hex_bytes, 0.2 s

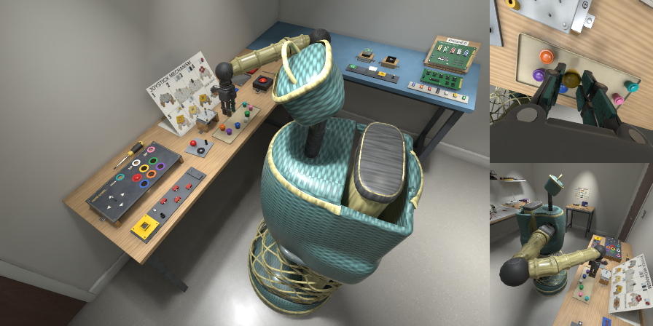R -131 879 1051, -1 100 -1, 49 1 87, 30. Base. Camera 980, -4 79 61, 100 5 0

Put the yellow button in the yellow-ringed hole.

8C15F76C47F280376CFFF800800800
